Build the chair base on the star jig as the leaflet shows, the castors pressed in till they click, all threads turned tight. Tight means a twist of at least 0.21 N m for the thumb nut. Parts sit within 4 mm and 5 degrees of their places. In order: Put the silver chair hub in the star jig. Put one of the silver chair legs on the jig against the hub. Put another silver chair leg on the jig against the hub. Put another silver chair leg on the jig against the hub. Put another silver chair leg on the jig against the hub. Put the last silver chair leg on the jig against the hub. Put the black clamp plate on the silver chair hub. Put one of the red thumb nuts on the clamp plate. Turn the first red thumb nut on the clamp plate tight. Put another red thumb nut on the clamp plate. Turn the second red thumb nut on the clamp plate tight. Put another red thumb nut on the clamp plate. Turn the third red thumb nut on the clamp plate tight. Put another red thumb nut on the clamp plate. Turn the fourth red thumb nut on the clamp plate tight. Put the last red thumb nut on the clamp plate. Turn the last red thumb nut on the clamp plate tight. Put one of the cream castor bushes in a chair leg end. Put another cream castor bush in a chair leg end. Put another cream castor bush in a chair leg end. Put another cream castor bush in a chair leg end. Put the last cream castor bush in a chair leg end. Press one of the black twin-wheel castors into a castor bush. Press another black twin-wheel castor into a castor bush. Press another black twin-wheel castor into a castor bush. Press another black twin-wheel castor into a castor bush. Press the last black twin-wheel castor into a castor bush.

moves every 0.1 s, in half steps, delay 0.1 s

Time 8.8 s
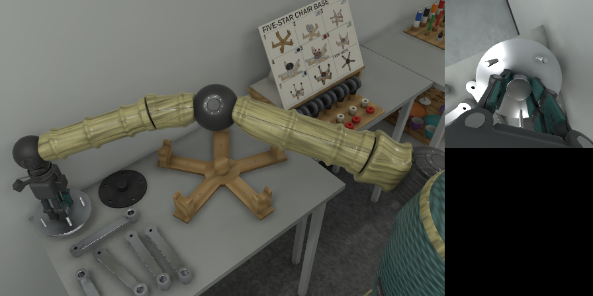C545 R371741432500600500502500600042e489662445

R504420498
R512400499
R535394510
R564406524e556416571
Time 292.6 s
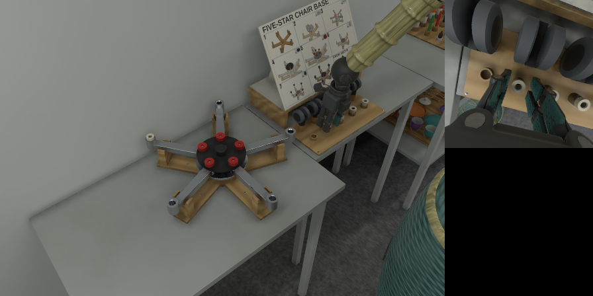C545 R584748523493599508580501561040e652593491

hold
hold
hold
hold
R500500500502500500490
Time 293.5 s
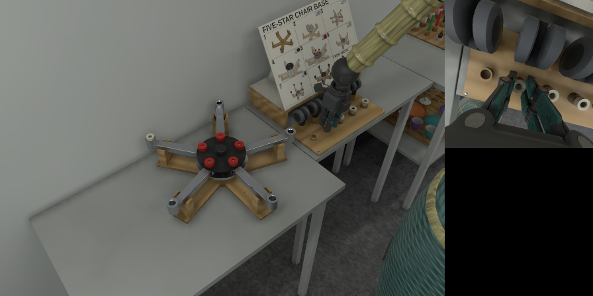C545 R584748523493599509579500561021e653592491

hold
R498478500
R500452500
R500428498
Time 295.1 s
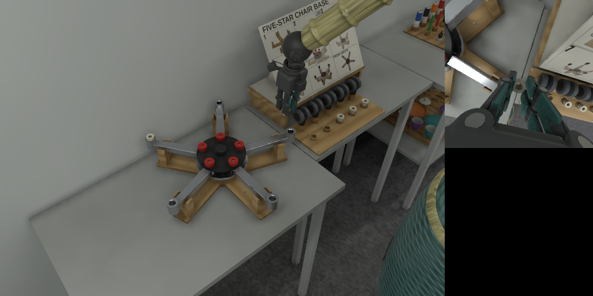C545 R537718511494599509580499561021e628582476

R393500534e426538530
R399502554e433548538
R404502565e433550538
R403500567e432552534
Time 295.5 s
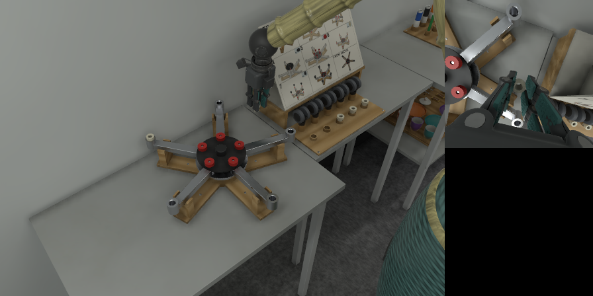C545 R517718519494599508579500561021e616589481

R403500567e430554530
R410500564e432556526
R421500557
R440506547
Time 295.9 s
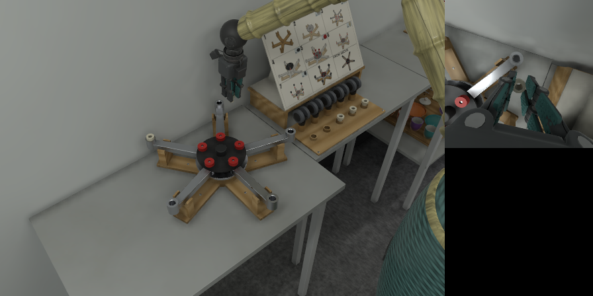C545 R497718533494600508579500561021e600601488

R462514530
R482518516
R493510507
R500504502500502500500
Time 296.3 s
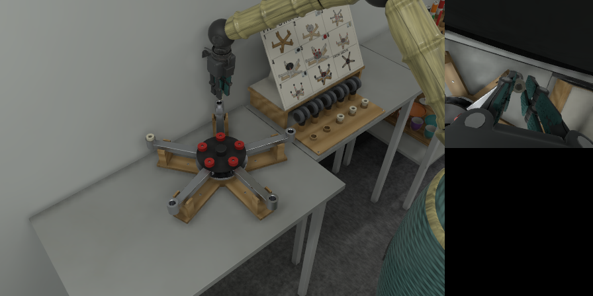C545 R489721538493599509579500561021e592608490

hold
hold
R496502498
R493506495500500502500
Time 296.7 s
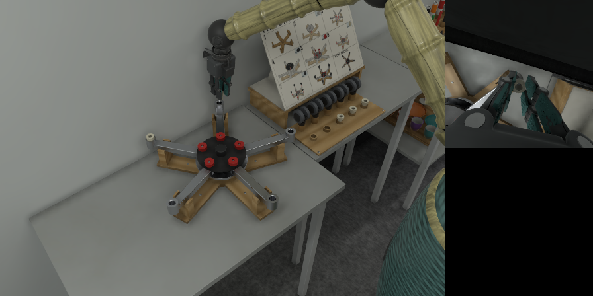C545 R489721538494599509580500560021e592608490

R493510495
R498512498
R500516500
R500520500
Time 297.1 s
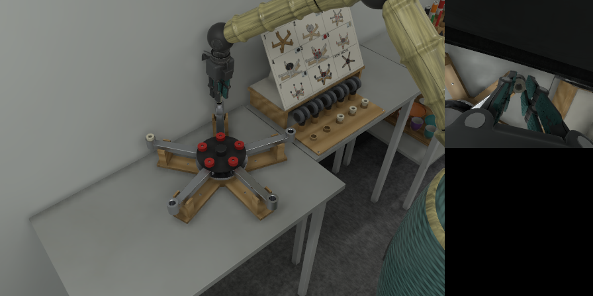C545 R488724538493599508580501560021e590609490

R500520498
R500522500
R500514500
R500508500
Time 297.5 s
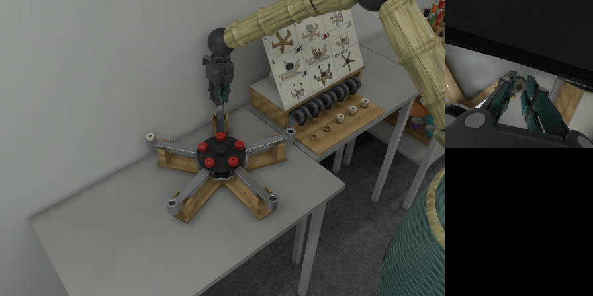C545 R488728538493599508580501560021e589611491

hold
hold
hold
R500500500500500500513
hold
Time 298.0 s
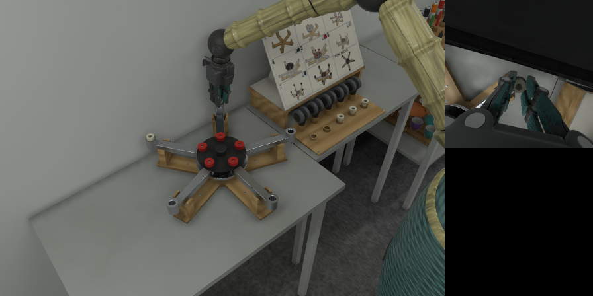C545 R488729538493599508580501560021e589611491

hold
R500498498
hold
hold
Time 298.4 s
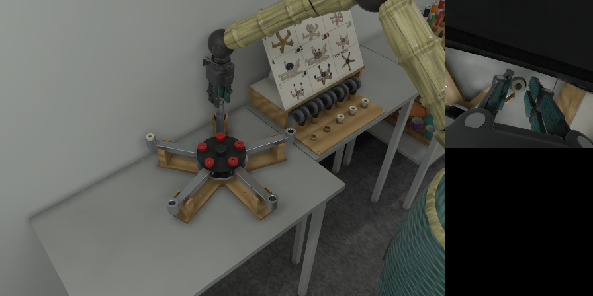C545 R488729538493599508580501560034e589611491

hold
R502476498500500500506e510492499
R511456493e523478495
R544462471e544458489
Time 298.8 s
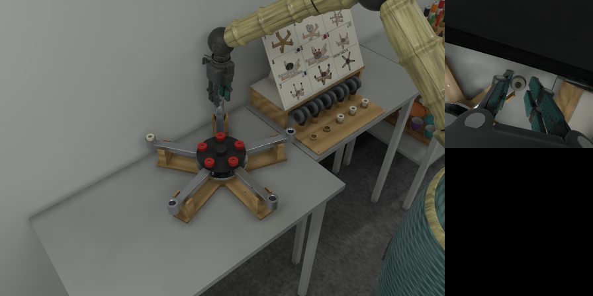C545 R489725538493599508580501560039e590611491

R577480447498500498500e562444483
R594492437e571442480
R600498435496500498500e573444478
R603500434496500496500e571450476
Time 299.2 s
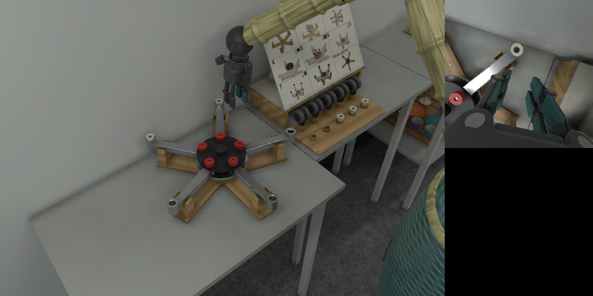C545 R505722527493599508580501560040e602600488

R601500433496500496500e571454476
R606500440496500496500e575458479
R610500455
R615500481496500496500
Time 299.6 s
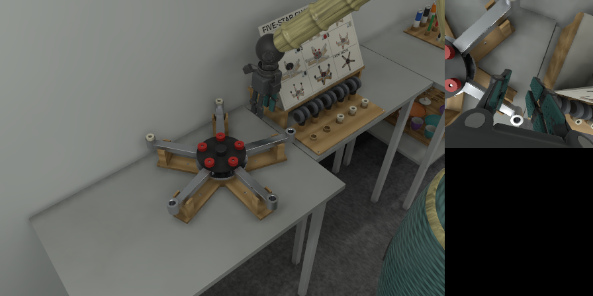C545 R531722512495600506580500560040e622587481

R616500508495500495500
R615500530e601500516
R616500542496500496500e603506518
R613500546496500496500
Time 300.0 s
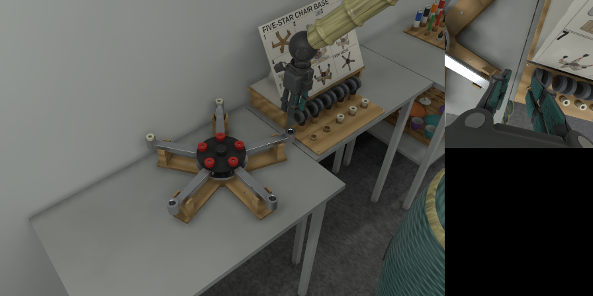C545 R553722516496600503580501560040e638585482

R609500545
R611500545498500496500e592510503
R611502545498500496500e590514503
R603514544498500496500e559506495
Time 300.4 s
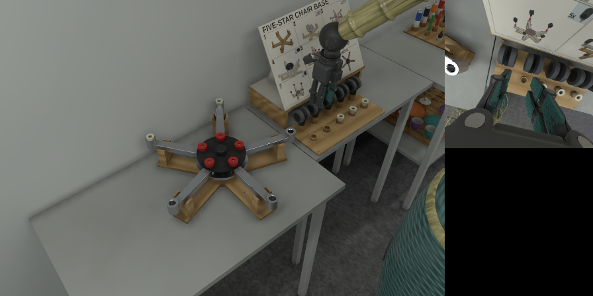C545 R578721526498600501580501560040e661587484

R592530539498500496500e510490485
R567548526498500496500e484496498
R544562517e480510518
R525562511e477518527
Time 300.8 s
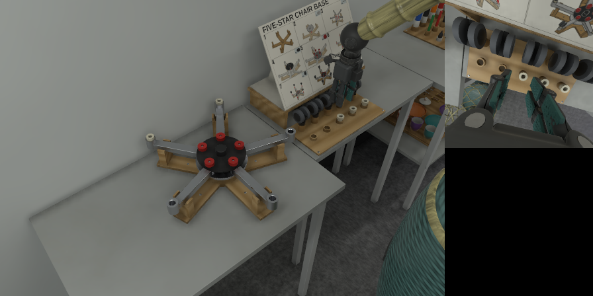C545 R595729533499600500580501561040e668588483

R511550505500500498500e477516523
R502524500e484508512
Re492500503
hold
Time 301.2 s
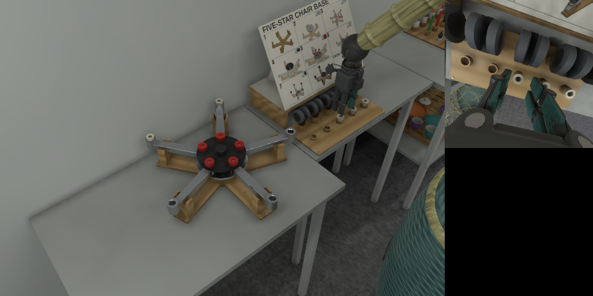C545 R598738534500600499580500561040e664591488

R500500500
hold
hold
R498498498
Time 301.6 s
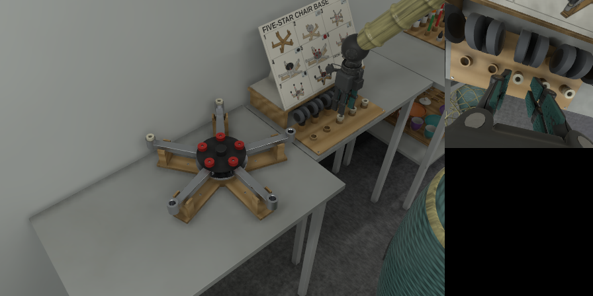C545 R598738534500600500580500561040e664591488

hold
hold
hold
R500522498
R498544498
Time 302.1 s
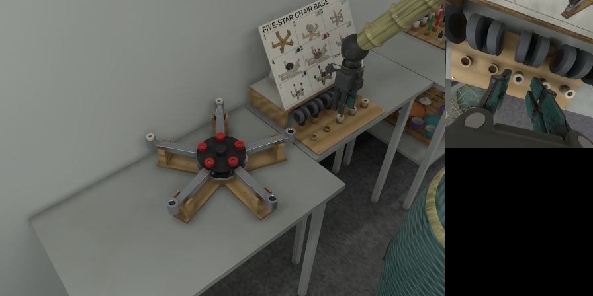C545 R597738534500600500580500561040e664591488

R498550500e475520525
R500540500e482518520
R500520498e489510511
Re496502504
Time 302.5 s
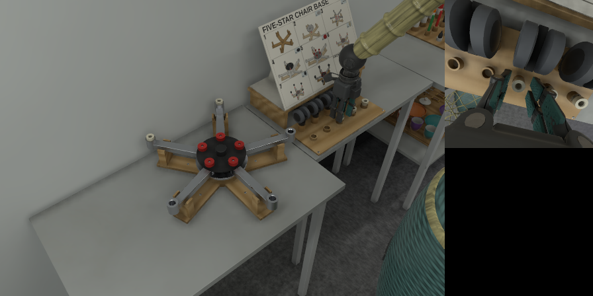C545 R597748534500600499580500561040e658594493

R498498498
R500500498500500500473
hold
R500498500
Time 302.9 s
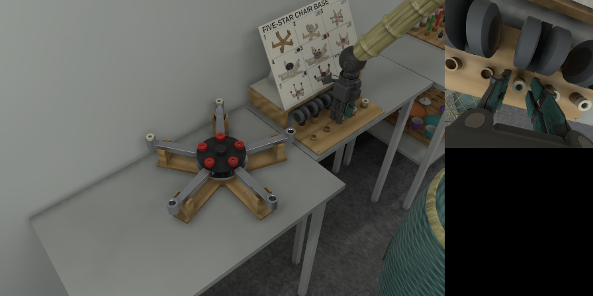C545 R597749533500600499580500561039e658595493

hold
hold
hold
R500476500
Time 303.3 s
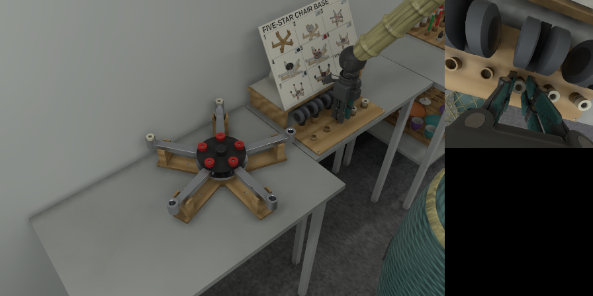C545 R597749534500600499580500561021e658595493

R500450498
R500424496e539474462
R495410495e544470455
R480406485e524464448
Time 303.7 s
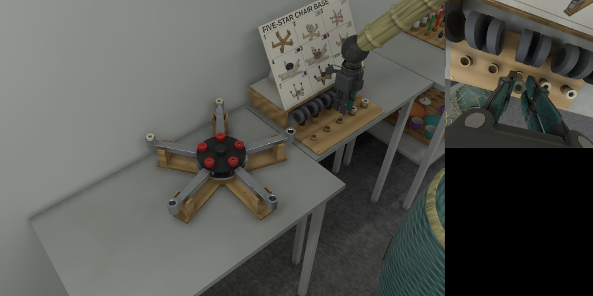C545 R597736533500600500580500561021e663591488

R465408474e474446430
R441430457e439444434
R417458438e432464458
R406482430e429478473
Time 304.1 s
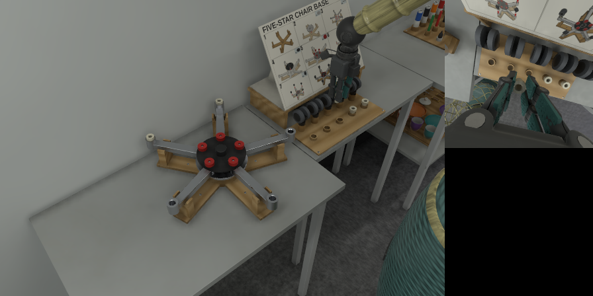C545 R587719526500600500580500560021e660580475

R404496430e428486481
R402500430e427492483
R400500428e425494483
R402502426e424494481
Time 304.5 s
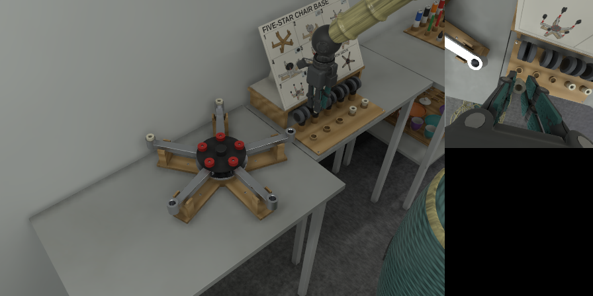C545 R566718511501600500580499560021e643576469

R402502428e424496479
R400500428e426500479
R400500428e426502477
R402502428e424504475
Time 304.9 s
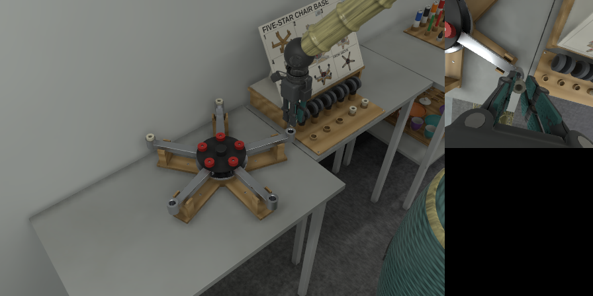C545 R545718496501600500580499561021e625575463

R404502428e427506473
R402502428e427510471
R402500428e427512469
R402500428e427514467
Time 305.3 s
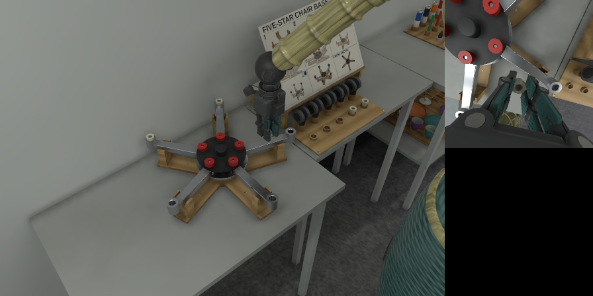C545 R524718480501600500580499560021e608576456

R404502428e429516467
R402502428e429520467
R402502430e430522465
R402500430e432524464
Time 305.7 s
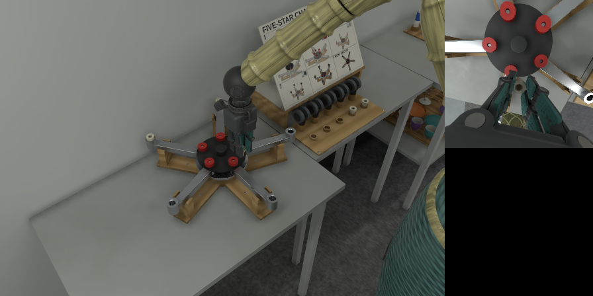C545 R502718465501600500580499561021e592579447

R402500428e432528462
R402500428e432530462
R402502428e432532462
R404502430e434536462
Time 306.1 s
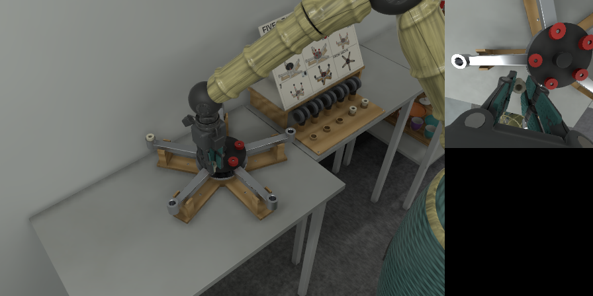C545 R481718449501600500580499561021e577585438

R404502430e436538460
R411500435e442538463
R422502442
R444510459
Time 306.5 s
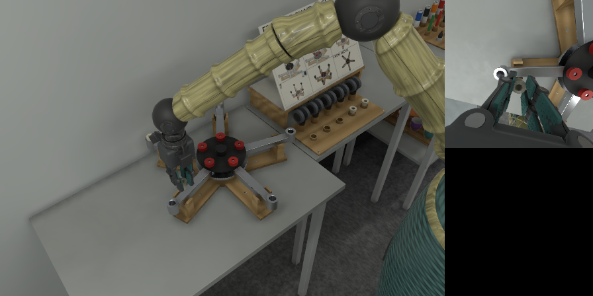C545 R461718435501600500580499561021e563593429

R468520478
R487516492
hold
R502500500
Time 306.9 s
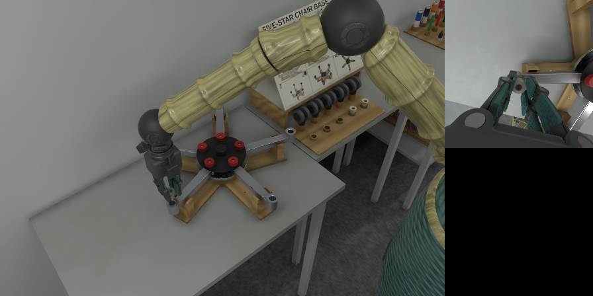C545 R454721430500600500580500560021e556599426

hold
hold
R500500500
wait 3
R503504492
R504508486
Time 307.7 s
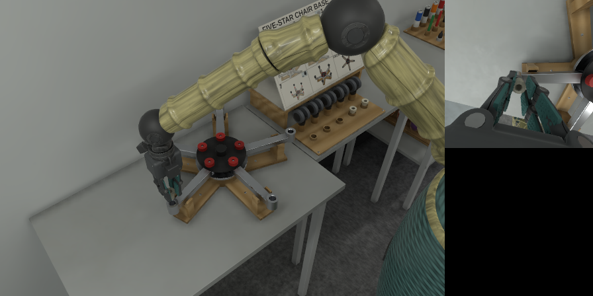C545 R455721430500600500580500561021e556599426

R501512488
R498514496
R500518500e495508511
R500520500e496508520
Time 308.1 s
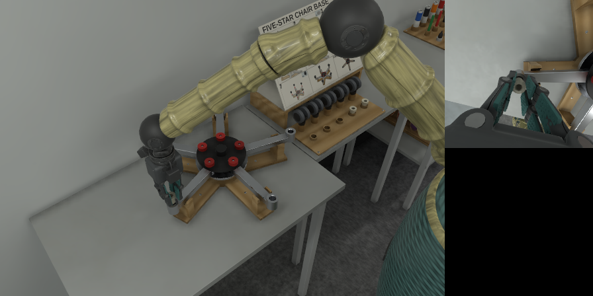C545 R455724428500600500580500561021e555599425

R502520500e496510520
R502520500e496510520
R500516500e496508514
R500508500
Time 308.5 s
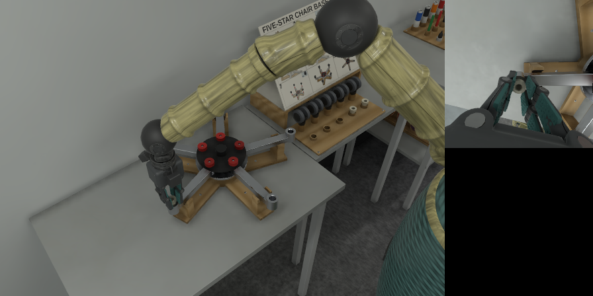C545 R455728428500600500580500561021e554601429

hold
hold
R500500500500500500513
hold
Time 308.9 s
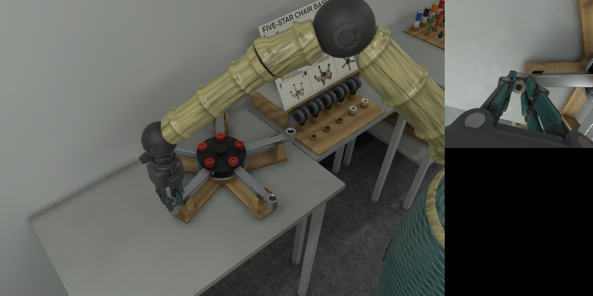C545 R455729428500600500580500561021e554602429

hold
hold
hold
hold
R504474500
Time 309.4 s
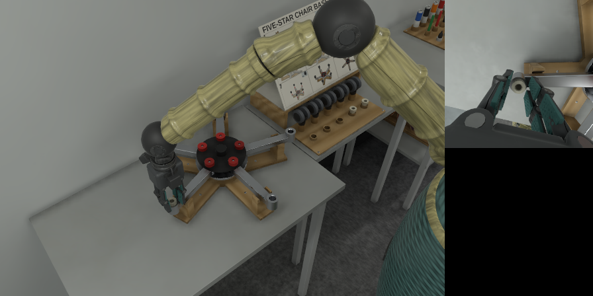C545 R455729428500600500580500561034e554602429

R511454507500500500506
R545460531
R578480558
R594492574e567456548
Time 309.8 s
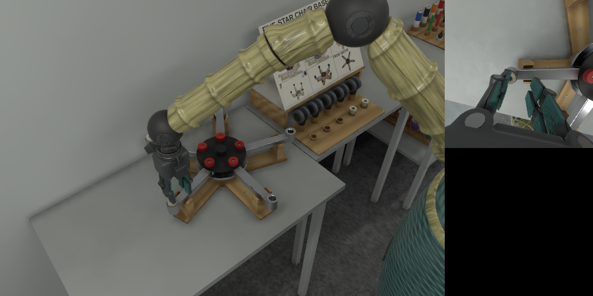C545 R464722435500600500580500560040e563594433

R598498574500500500500e569460550
R598500572e569464548
R598498572e569468544
R600498574e569470542
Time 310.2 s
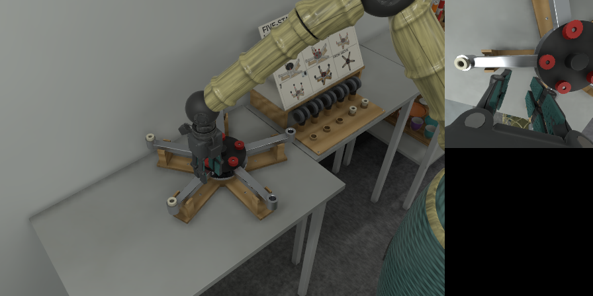C545 R483722449499600500580501561040e574588441

R600500574e571474543
R598500574e571478543
R600500576e574480541
R600498574e574482539
